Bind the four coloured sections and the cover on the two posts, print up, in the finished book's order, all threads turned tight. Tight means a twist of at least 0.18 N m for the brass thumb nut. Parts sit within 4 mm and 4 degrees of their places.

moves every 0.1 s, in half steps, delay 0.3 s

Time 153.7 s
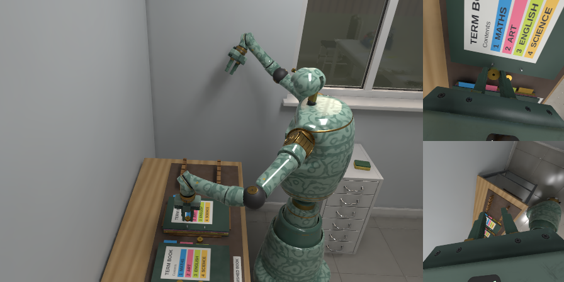C531 R530670733452582468568558545034e608672732 L482772528500600501600500495025e547708498

hold
hold
L501500498
L502502501
L502504501
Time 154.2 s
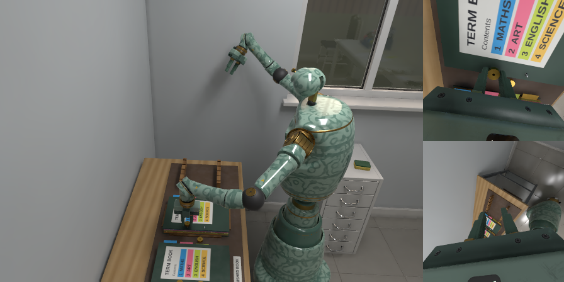C531 R530670733452582468568558545034e608672732 L481779528500600500600500495025e547711500

L502506501
L500508500
L500510500
L500510500
hold
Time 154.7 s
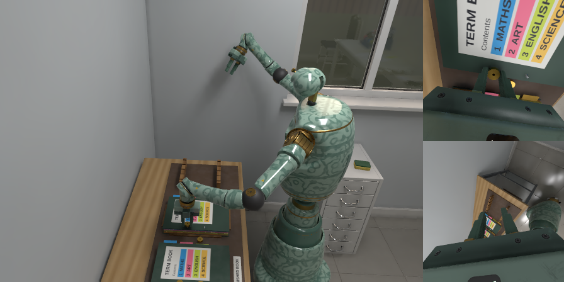C531 R530670733452582468568558545034e608672732 L481780528500600500600500495025e547711500

L500498500
hold
hold
L501498498
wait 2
L503498499500544500500
L503498499500590500500
L503498499499612502500
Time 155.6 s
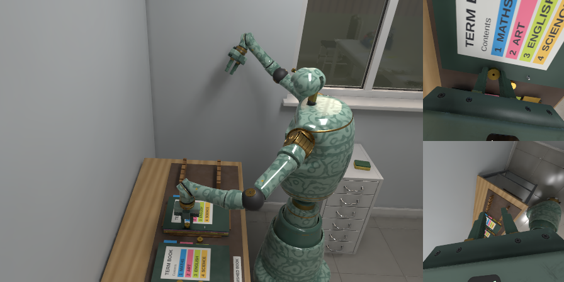C531 R530670733452582468568558545034e608672732 L481781528500600500600500495025e547712500

L503498499499612502500
L503498499500614500500
L503500499500614500500
L504500498499614502500
L504500498499608502500
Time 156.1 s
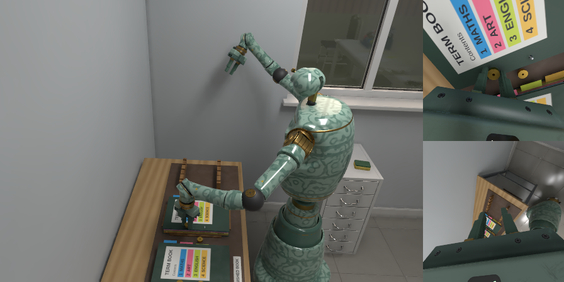C531 R530670733452582468568557545034e608672732 L481781528500600500573500432025e547713501

L504500498500584500500
L505500496498558499500
L505500496498542499500
L505500496498538499500
L503500495498538499500
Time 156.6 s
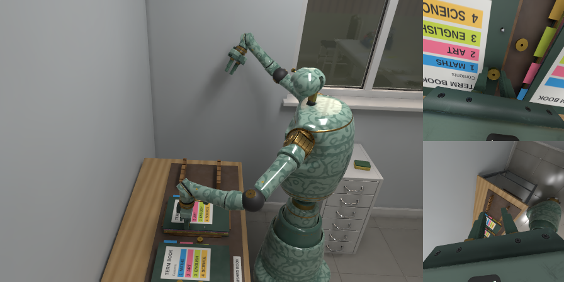C531 R530670733452582468568558545034e608672732 L481781529500600501489500401025e547714501

L503500495498544499500
L503500495500568500500
L503500495499594502500
L503500495497610501500
L503500495497614501500
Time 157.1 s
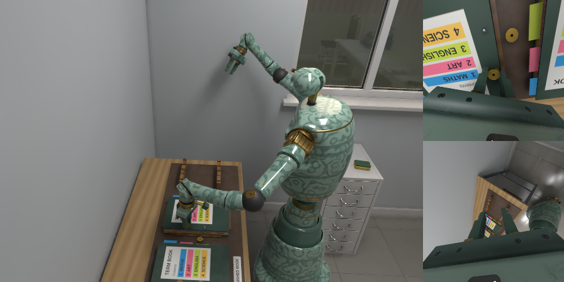C531 R530670733452582468568558545034e608672732 L481781529500600501454500411025e547714501

L502500494497614501500
L502500494497614501500
L502500494499614502500
L502500494498614503500
L500500493498614503500
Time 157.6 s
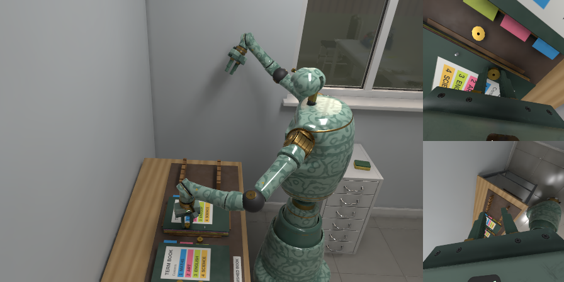C531 R530670733452582468568558545034e608672732 L481781529500600501401501484025e547715502

L500500493499614502500
L499500494499614502500
L499500494499612502500
L499500494501614503500
L499500494501614503500
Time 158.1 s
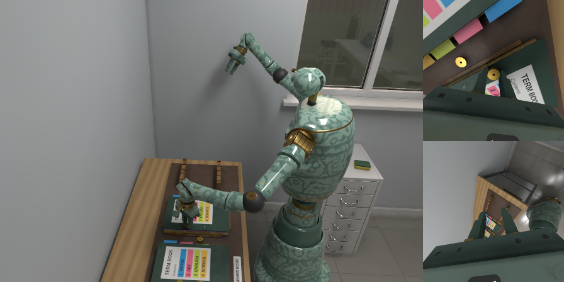C531 R530670733452582468568558545034e608672732 L482781529501600500434500576025e548716502

L498500496501614503500
L498500496501608503510
L499500497499570502509
hold
hold
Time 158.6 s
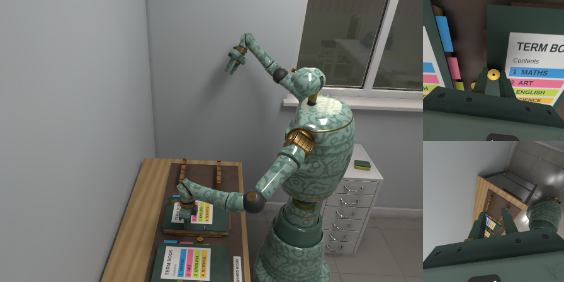C531 R530670733452582468568558545034e608672732 L482781529501600500529500596025e548717502

L500498500502492501500
L500498500502454501500
L500500500500412500500
L502500501501390498500
L501498498501384498500
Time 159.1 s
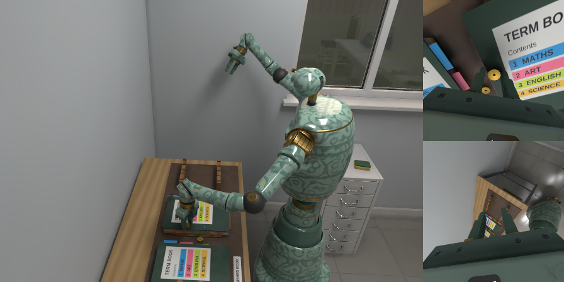C531 R530670733452582468568558545034e608672732 L481781528500600500555500583034e548717502

L501498498500384500500
L501498498500384500500
L500500500500384500500
L500498500500384500500e499502502
L502500501501384498500
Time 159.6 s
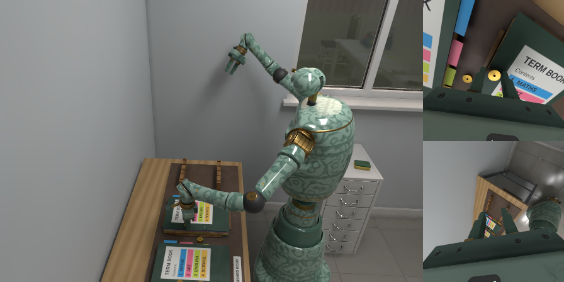C531 R530670733452582468568558545034e608672732 L482781528500600500467500594034e548716502

L502500501501384498500
L500498500500384500500
L501498498500384500500
L501500498500384500500
L500500500501384498500
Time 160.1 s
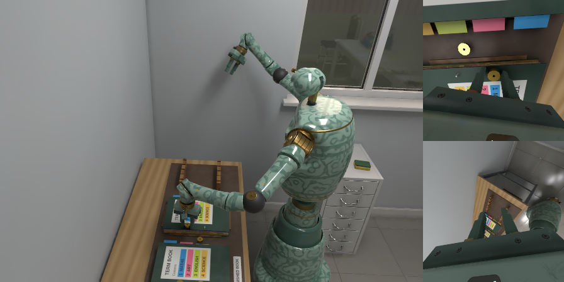C531 R530670733452582468568558545034e608672732 L482781528500600500402500519034e548716501

L502498501501384498500
L502498501500384500500
L500498500500384500500
L501500498501384498500
L501500498501384498500
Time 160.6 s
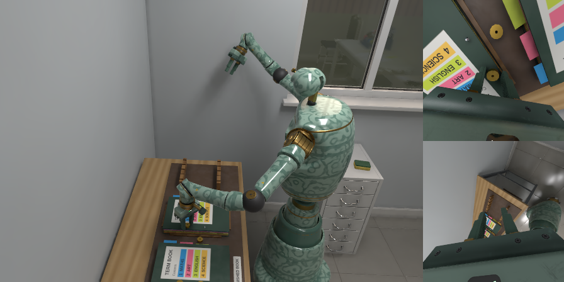C531 R530670733452582468568558545034e608672732 L481781528500600500435500424034e547714501

L500498500500384500500
L500498500500384500500
L502498501500384500500
L502500501500384500500
L502500501500384500500
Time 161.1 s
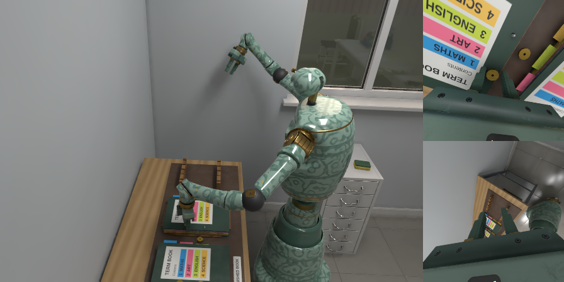C531 R530670733452582468568558545034e608672732 L481781528500600500532500405034e547713501

L500498500502384501500
L501498498500392500500
L501500498500430500500
hold
hold
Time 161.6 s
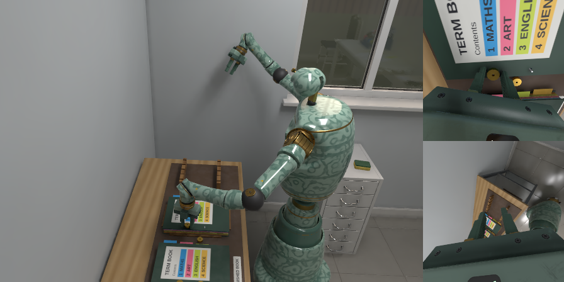C531 R530670733452582468568558545034e608672732 L481781528500600500598500480034e547712500

L500498500500500500500
hold
hold
L502498501500500500479
L502496501500508500500
L502496501500546500500
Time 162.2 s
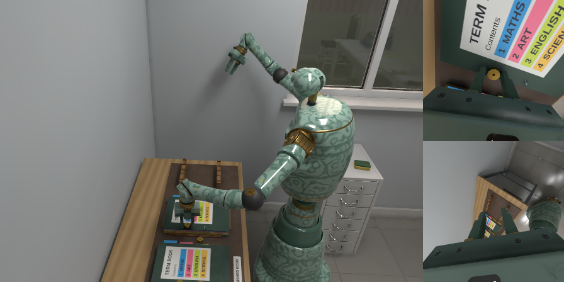C531 R530670733452582468568558545034e608672732 L481781528500600500599500511034e546711500

L502496501500590500500
L503496499500612500500
L503496499500616500500
L503496499500616500500
L503496499500618500500
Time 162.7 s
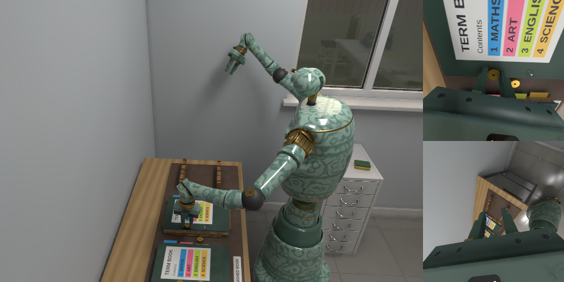C531 R530670732452582468568557545034e608672732 L481781528500600500595500470025e547712500

L503496499500618500500
L503496499500610500500
L504496498500586500500
L504496498500558500500
L504496498500542500500
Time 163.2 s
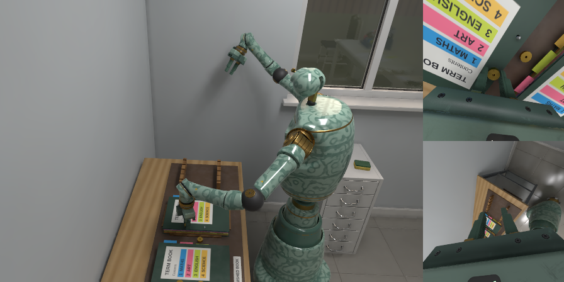C531 R530670733452582468568557545034e608672732 L481781529500600500522500402025e547713501

L504496498500538500500
L504496498500538500500
L504496498500544500500
L504496498500570500500
L502496497500598500500
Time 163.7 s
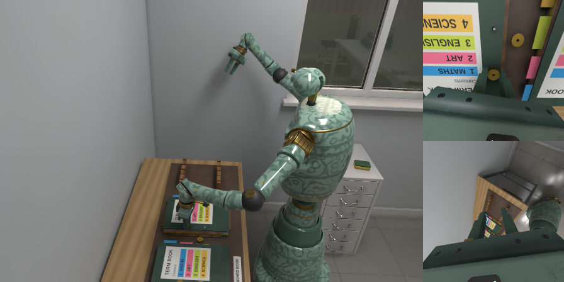C531 R530670733452582468568557545034e608672732 L481781529500600500474500403025e547713501

L503496495499614502500
L503496495499616502500
L503496495499616502500
L503496495499616502500
L501496496499616502500
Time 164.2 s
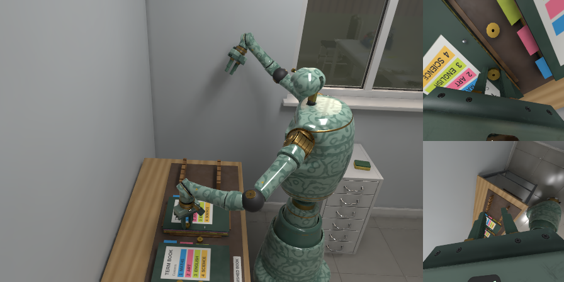C531 R530670733452582468568558545034e608672732 L481781529500600500414500449025e547714501

L501496496499616502500
L501496496499616502500e506510502
L501496496499616502500
L501496496499616502500
L499496494501618503500
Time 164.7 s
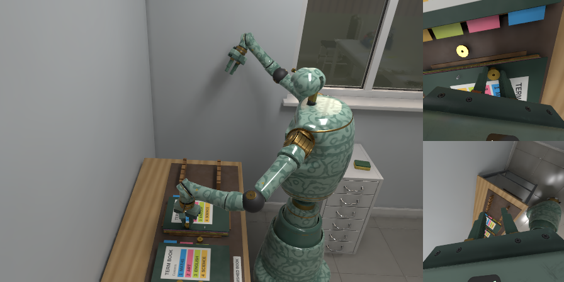C531 R530670733452582468568558545034e608672732 L482781529501600501412500548025e548715502

L498496496501618503500
L498496496501618503500
L499496497501616503500
L499496497501608503510
L499496497501570503509
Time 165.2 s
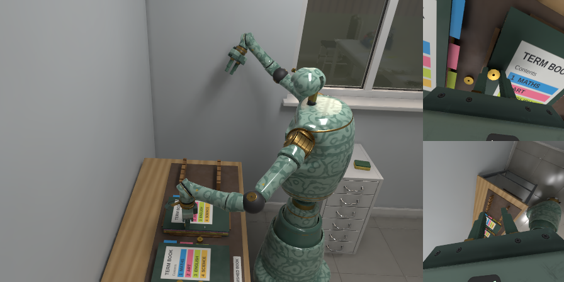C531 R530670733452582468568558545034e608672732 L482782529501600500498500600025e548717502

hold
hold
L500500500500492500500
L500500500500454500500
L502500501500412500500
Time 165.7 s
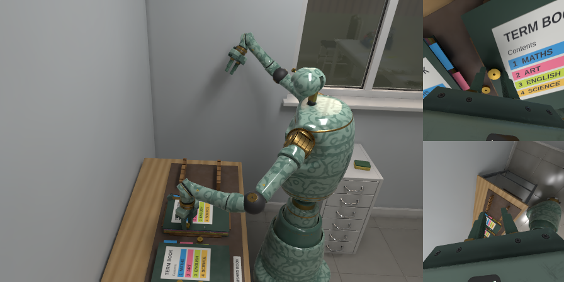C531 R530670733452582468568558545034e608672732 L482781528500600500557500582034e549718502

L502498501500388500500
L500498500501384498500
L500500500501382498500
L500500500500382500500
L501498498500384500500
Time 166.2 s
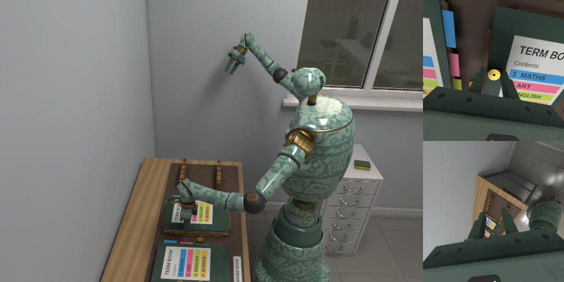C531 R530670733452582468568558545034e608672732 L482781528500600500498500600034e548717502

L501498498500384500500
L501498498500386500500
L502500501500386500500
L502500501501384498500
L500500500501384498500
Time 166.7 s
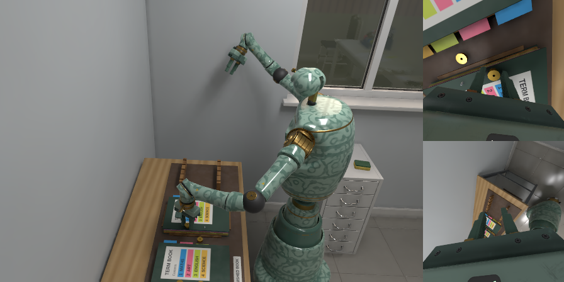C531 R530670733452582468568558545034e608672732 L481781528500600500412500548034e548716502

L500498500500384500500
L502498501500384500500
L502498501500384500500
L501500498501384498500
L501500498501384498500
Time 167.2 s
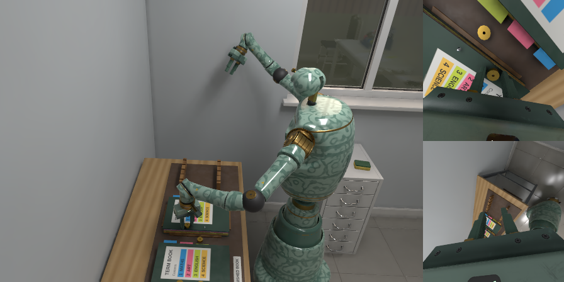C531 R530670733452582468568558545034e608672732 L481781528500600500414500449034e547714501

L500498500500384500500
L500498500500384500500
L501498498500384500500
L501500498500382500500
L502500501500384500500
